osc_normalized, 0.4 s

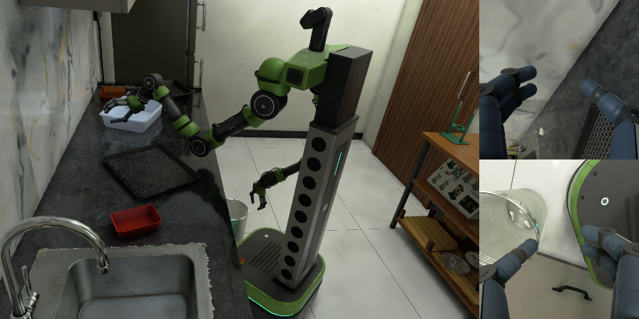R 262 -151 426, 0 0 -100, -96 26 0, 50, tips 0 -34 145, 12 33 147, -12 33 146. L 700 496 1035, 42 83 -37, 6 -44 -90, 52, tips 0 35 146, 12 -34 146, -12 -34 146. Base. Camera -557 1364 1709, 47 -73 -50, -80 -59 11

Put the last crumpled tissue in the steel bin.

[-0.001, 0.004, 0.001, 0.000, 0.000, 0.000, 0.20, 0.000, 0.000, 0.000, 0.000, 0.000, 0.000, 0.000, 0.000, 0.000, -0.223, 0.689, -0.048, 0.338, 0.479, -0.572, 0.17, 0.000, 0.000, 0.000, 0.000, 0.000, 0.000, 0.000, 0.000, 0.000, 0.000, 0.000, 0.000]
